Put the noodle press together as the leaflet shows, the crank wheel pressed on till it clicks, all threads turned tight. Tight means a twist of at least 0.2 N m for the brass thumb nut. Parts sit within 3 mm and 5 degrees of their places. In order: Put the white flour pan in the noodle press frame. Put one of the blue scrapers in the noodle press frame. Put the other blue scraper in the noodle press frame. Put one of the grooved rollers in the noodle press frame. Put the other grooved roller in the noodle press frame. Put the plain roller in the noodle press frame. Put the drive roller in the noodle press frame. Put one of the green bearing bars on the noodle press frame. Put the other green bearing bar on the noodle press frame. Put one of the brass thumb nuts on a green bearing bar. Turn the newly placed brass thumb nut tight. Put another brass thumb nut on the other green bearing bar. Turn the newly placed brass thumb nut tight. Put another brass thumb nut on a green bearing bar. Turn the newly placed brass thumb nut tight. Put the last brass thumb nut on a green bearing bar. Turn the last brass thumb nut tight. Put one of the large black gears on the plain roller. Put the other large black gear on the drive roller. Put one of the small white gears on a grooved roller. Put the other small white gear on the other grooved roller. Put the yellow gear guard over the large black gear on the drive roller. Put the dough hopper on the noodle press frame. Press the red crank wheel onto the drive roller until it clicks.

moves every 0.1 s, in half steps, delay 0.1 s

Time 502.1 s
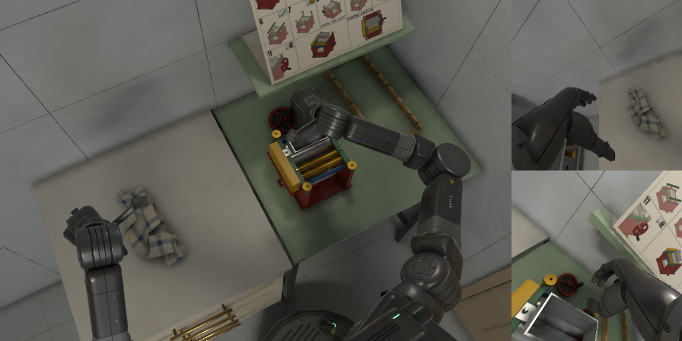C566 R524782420500597526455477586030t515524624i523569625m506570625r490540566l478539560e608761366 L410738319500600500575500433096t515512623i521394624m504394625r487393622l472396602e432737240

R495522504512484497500
R485550526504486494500
R479562537496490491500
R475564543492492490500
R475562545492494490500
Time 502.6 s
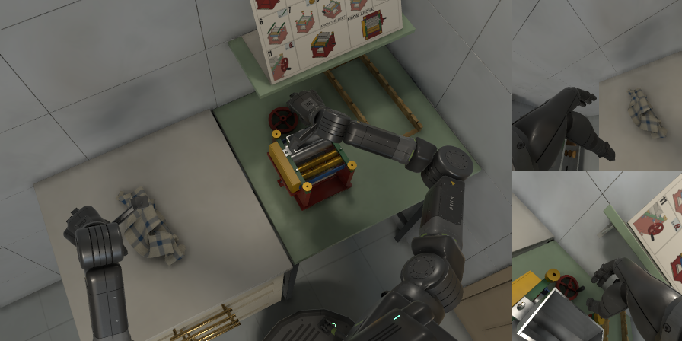C566 R522791425501595530445476580030t515524624i523569625m506570625r490540566l478539560e610763365 L410738319500600500575500433096t515512623i521394624m504394625r487393622l472396602e432737240

R475560545492494490500
R477558542492494490500
R478558542492496490500
R478558540492496490500
R479560537491496489500
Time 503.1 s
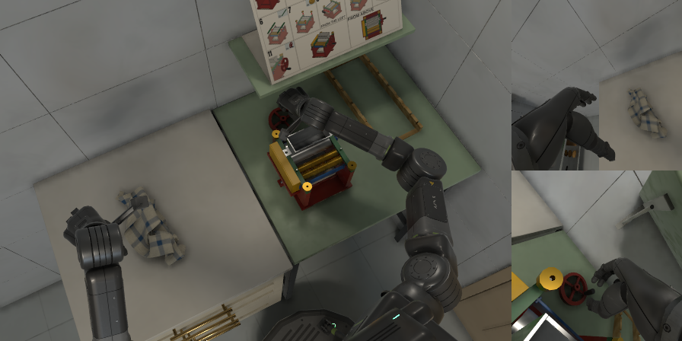C566 R516807436508597522439487579030t515524624i523569625m506570625r490540566l478539560e597769366 L410738318500600500575500434096t515512623i521394624m504394625r487393622l472396602e432737240

R482558534492496490500
R485554526492498492500
R489546520495498493500
R491536515495498493500
R496528510496498495500
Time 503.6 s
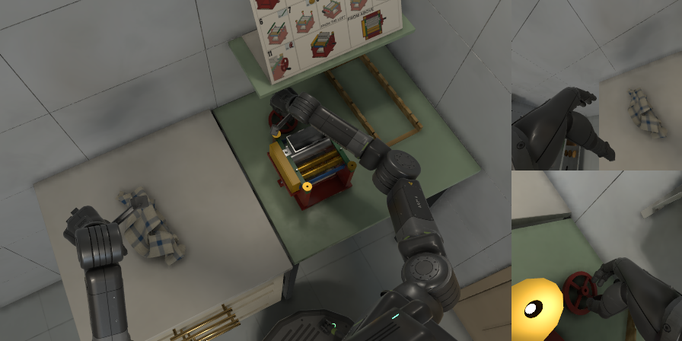C566 R512822444515598514436499577030t515524624i523569625m506570625r490540566l478539560e580772367 L410738319500600500575500433096t515512623i521394624m504394625r487393622l472396602e432737240

R497514503
R500504500
hold
hold
hold
R501500497499500503500
